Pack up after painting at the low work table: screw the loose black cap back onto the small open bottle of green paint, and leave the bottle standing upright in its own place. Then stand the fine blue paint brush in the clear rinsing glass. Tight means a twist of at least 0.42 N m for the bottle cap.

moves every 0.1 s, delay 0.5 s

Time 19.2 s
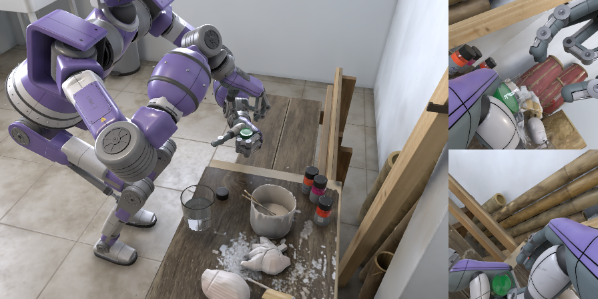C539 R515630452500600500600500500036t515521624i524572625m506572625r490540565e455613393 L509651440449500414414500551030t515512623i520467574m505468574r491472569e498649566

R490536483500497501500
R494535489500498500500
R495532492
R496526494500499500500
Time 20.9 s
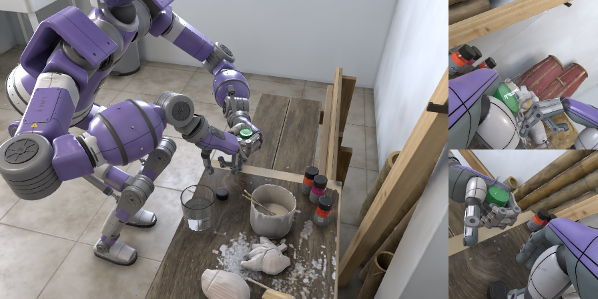C539 R500656427500600500599500516041t515519624i524575626m506575626r490540566e414612382 L509651440449500414414500551030t515512623i520467574m505468574r491472569e498649566

R500515500
R500511500
R500505500
hold
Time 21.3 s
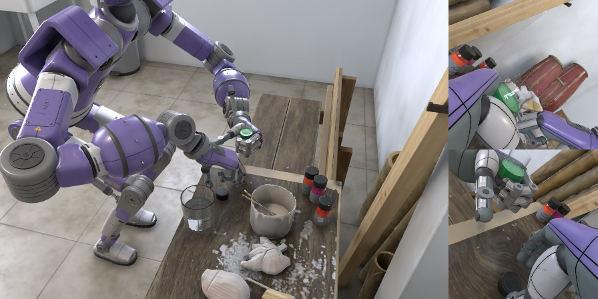C539 R500668427500600500599500516046t515516624i524577625m506577626r490540566e413615382 L509651440449500414414500551030t515512623i520467574m505468574r491472569e499648566

hold
Rt500504500i500497500m500497500
Rt500507500i500495500m500495500
Ri500495500m500495500
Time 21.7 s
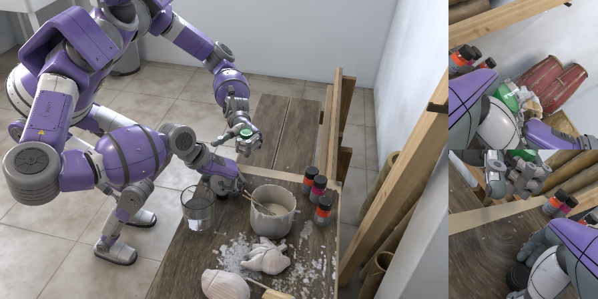C539 R500674427500600500599500516046t515516624i524577625m506577626r490540566e413617383 L509651440449500414414500551030t515512623i520467574m505468574r491472569e498648566

Rt500505500i500495500m500495500
Rt500504500i500495500m500495500
Rt500504500i500495500m500495500
Rt500504500i500495500m500495500
Rt500501500i500499500m500499500
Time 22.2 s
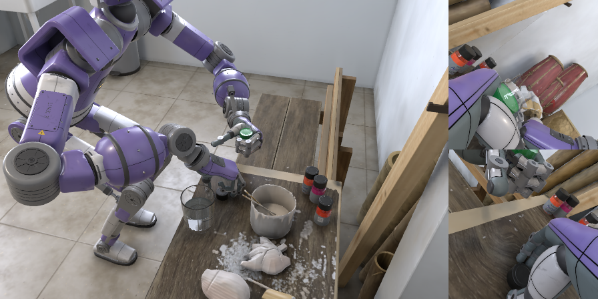C539 R500675427500600500599500516038t515521624i524574625m506574626r490540566e413618383 L509651440449500414414500551030t515512623i520467574m505468574r491472569e499648566

Rt500507498i500497499m500497498r500500499
Rt501514496i499494498m500494497r500500497
R500498500500499500500t501519495i499492498m500492497
R500489500500496500500t501517495r500500497
